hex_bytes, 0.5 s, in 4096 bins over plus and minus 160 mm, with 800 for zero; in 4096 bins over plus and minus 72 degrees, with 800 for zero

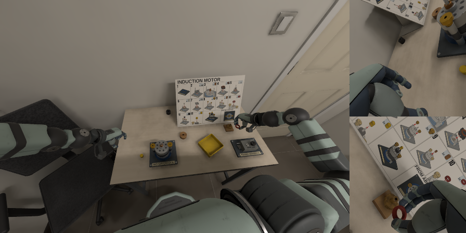R 372 563 389, 1 100 -1, -28 1 96, 20, tips 13 22 104, 20 55 105, 6 54 105, -8 35 49. L -272 536 271, -1 100 -1, -52 -1 -85, 26, tips 13 -13 104, 13 -66 105, 5 -36 62, -8 -34 55. Base. Head -16 51. Camera 647, 0 78 63, 100 0 0

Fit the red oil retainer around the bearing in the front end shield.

D9C8D76FD8067F3804F04800800800800800800800800800800800800800800800800800800AE5800800800800800800800800800800800800800800800800800
